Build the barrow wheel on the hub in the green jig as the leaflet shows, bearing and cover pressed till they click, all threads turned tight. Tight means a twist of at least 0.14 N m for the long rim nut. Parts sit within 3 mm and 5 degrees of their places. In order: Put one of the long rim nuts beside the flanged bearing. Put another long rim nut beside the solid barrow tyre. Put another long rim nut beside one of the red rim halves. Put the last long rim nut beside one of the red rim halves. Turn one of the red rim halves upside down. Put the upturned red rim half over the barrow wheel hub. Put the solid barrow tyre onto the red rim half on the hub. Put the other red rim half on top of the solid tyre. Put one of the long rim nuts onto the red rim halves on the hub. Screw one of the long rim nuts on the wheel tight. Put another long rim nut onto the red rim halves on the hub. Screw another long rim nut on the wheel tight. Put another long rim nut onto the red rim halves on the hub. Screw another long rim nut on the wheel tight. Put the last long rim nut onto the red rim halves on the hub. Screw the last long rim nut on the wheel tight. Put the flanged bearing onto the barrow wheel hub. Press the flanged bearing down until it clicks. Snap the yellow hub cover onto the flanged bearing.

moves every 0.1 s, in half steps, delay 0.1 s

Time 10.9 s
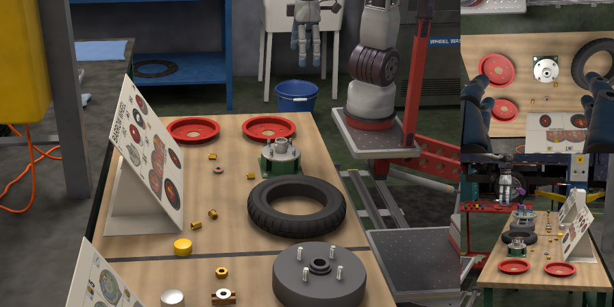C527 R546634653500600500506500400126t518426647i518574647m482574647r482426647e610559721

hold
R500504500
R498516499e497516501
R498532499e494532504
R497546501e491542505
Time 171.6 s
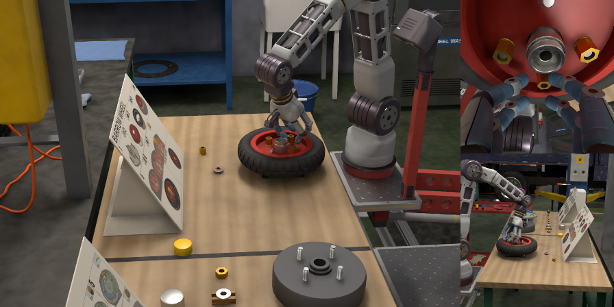C527 R541693651529589535424500565024t519482647i518522647m482519646r482481647e589589678

R479500534t500499500i500494499
R458500502i500498500
R460500467
R487502453
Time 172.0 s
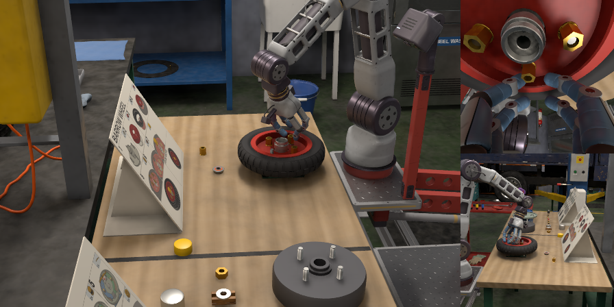C527 R539693656530589534424500565026t518475648i518518647m482519646r482481647e589589680

R520502463t500507498i500501500
R541500500
R540500534t500501500
R514500548
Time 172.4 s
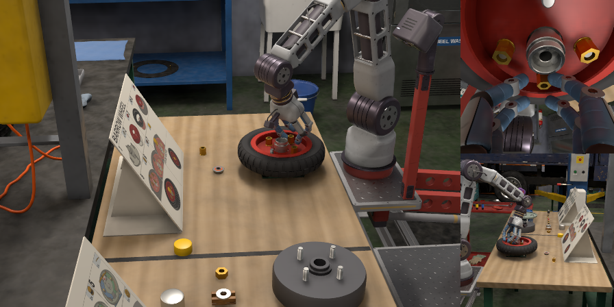C527 R541693651529589535424500565025t518481646i518522647m482519646r482481647e589589678

R479500534i500494498
R459500500i500498499
R460500467t500499500i500502501
R487502453
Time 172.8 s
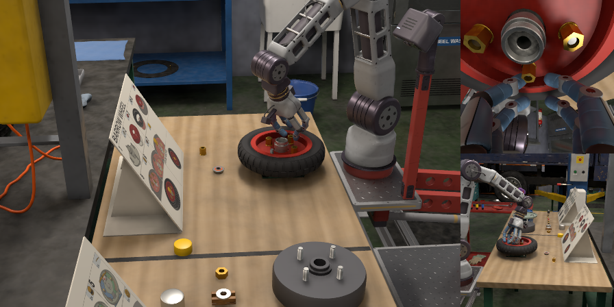C527 R539693656530589534424500565026t518476648i518518646m482519646r482481647e589589680

R519500465t501507498
R541500500t500503499
R540500534t500501500
R514500548
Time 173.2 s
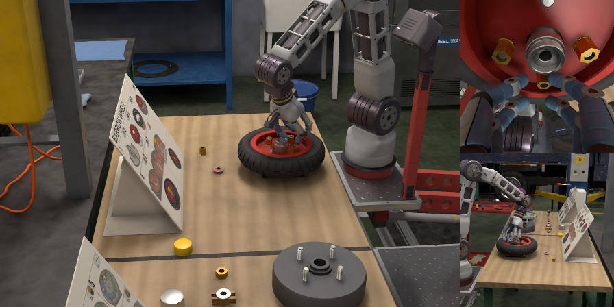C527 R543693652529589535424500565027t519482646i518524648m482519646r482481647e589589678

R479500534i500494498
R459502500i500498499
R460500467t500499500
R486502452
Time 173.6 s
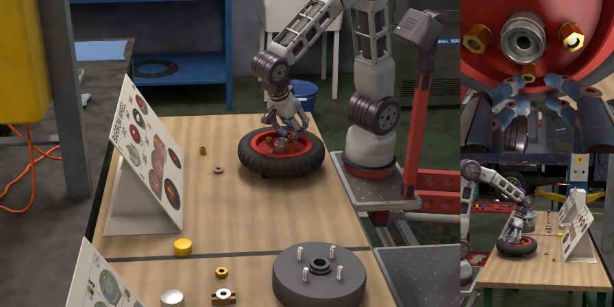C527 R539693656530589534424500565026t518476648i518518646m482519646r482481647e589589680

R520500463t501507498
R541500500
R540500534t500501500
R514500548i500497500
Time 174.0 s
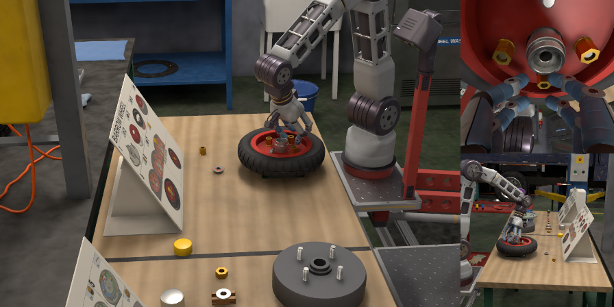C527 R542694652529589535424500565026t519482646i518524647m482519646r482481647e589589678

R483500539i500494499
R477502523i500498500
R491500511
Ri500507502
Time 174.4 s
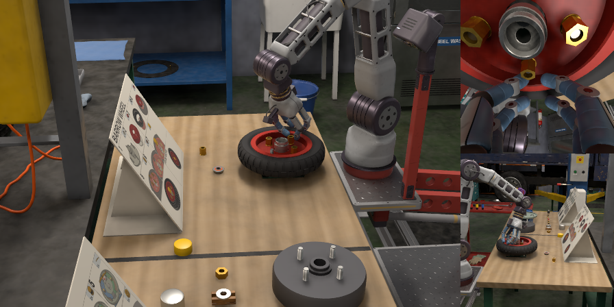C527 R541694658530589534424500565015t519482646i518512644m482519646r482481647e591589681

Ri500509503
R498500499i500511503
R481500479t500499500i500512504
R467500460i500513503
R487500453i500504501
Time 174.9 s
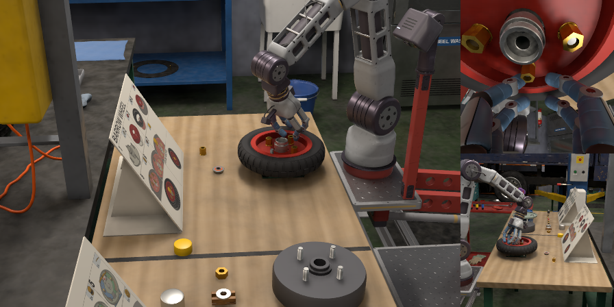C527 R539694656530589535424500565030t518475648i518521647m482519646r482481647e589589680

R520500463t500507498i500498499
R542500498i500495499
R540502534t500501500
R513500547i500495499
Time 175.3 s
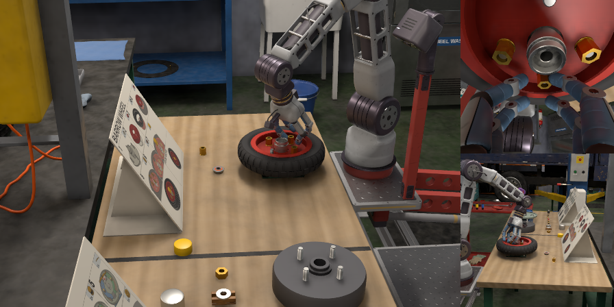C527 R542694651529589535424500565027t518481646i518524647m482519646r482481647e589589678

R477500534i500493498
R458500502i500498499
R460500467
R487500453i500502501
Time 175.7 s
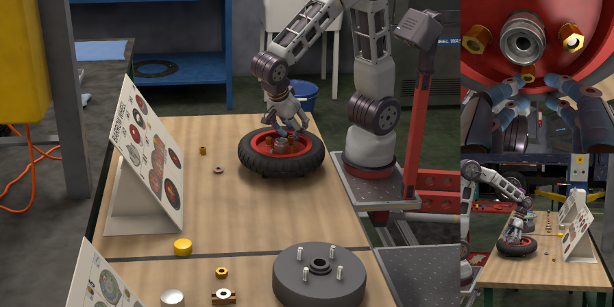C527 R539694656530589534424500565026t518476648i518518646m482519646r482481647e589589680

R520500463t501507498
R541500500t500503499
R540502534t500501500
R514500548
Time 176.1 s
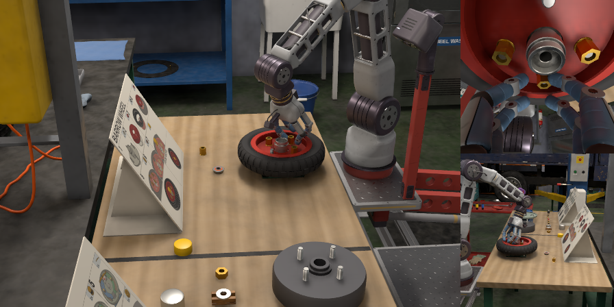C527 R543694652529589535424500565027t519482646i518524648m482519646r482481647e589589678

R479500534i500494498
R459502500t500499500i500498499
R460502467t500499500
R487500453
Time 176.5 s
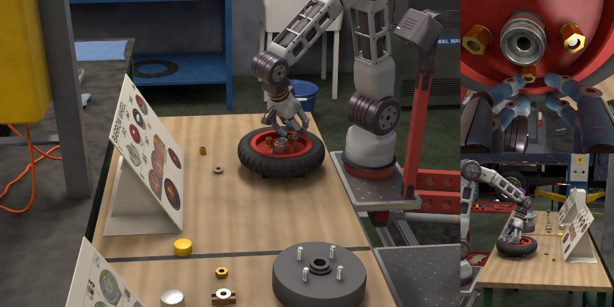C527 R539694656530589534424500565026t518476648i518518646m482519646r482481647e589589680

R519500465t500506498
R541500500
R540500534t500501500
R514500548i500497500
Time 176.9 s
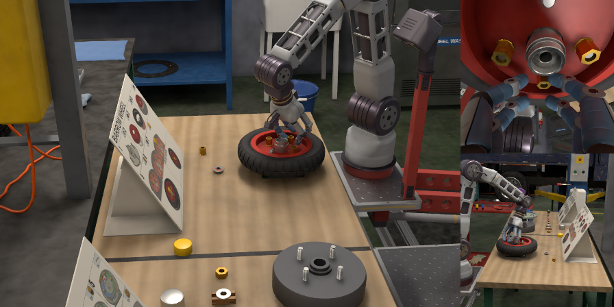C527 R543694652529589535424500565027t518481646i518524647m482519646r482481647e589589678

R479500534i500494499
R459502500i500498500
R460500467
R486500452
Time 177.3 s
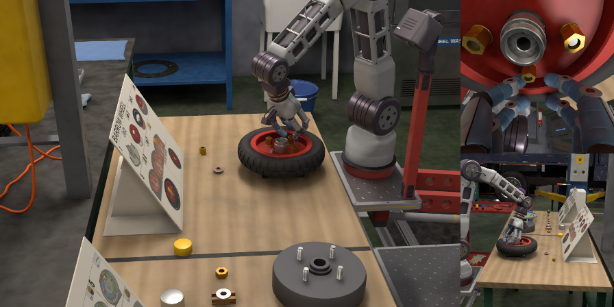C527 R540694657530589534424500565022t518479647i518517646m482519646r482481647e589589680

R519500465i500501500
R541500500
R540500534
R514500548
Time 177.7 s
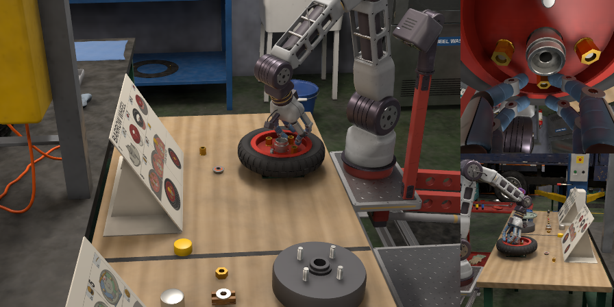C527 R543694652529589535424500565027t518481647i518524647m482519646r482481647e589589678

R479502534i500494499
R459502500i500498500
R460500467t500499500
R487500453
